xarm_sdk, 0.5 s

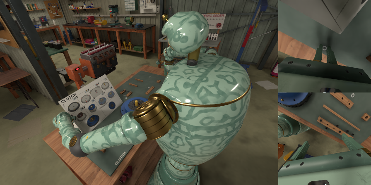R 344 -350 210, 0 0 -100, 78 -63 0, 110. L 540 414 24, 0 0 -100, -88 -48 0, 15. Base. Camera -131 458 750, 58 -56 -59, -73 -67 -7
right.set_servo_cartesian([343.9, -350.1, 210.2, 180.0, -0.2, 51.3])
right.set_gripper_position(850)
left.set_servo_cartesian([539.6, 414.4, 24.0, -179.9, 0.0, -61.6])
left.set_gripper_position(116)
base.move(0.0, 0.0, 0.0)

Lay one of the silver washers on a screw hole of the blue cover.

right.set_servo_cartesian([344.1, -350.0, 209.9, 180.0, -0.2, 51.3])
left.set_servo_cartesian([509.4, 383.3, 58.2, -179.9, -0.4, -62.1])
left.set_gripper_position(70)
base.move(0.0, 0.1, 0.0)
